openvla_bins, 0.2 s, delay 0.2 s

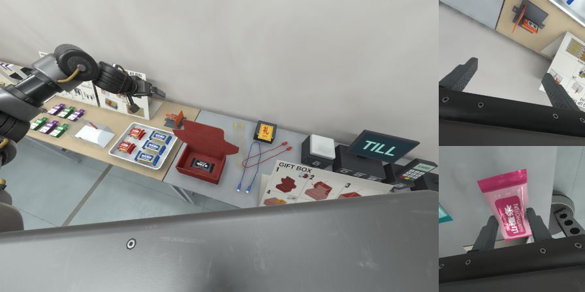R 706 383 643, -15 48 87, -26 83 -50, 49. L -310 -230 661, 15 -9 98, -99 -2 15, 110. Base. Camera 799, 0 -52 -86

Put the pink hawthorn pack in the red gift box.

128 125 124 128 128 128 114 128 128 128 128 128 128 255 128 128 128
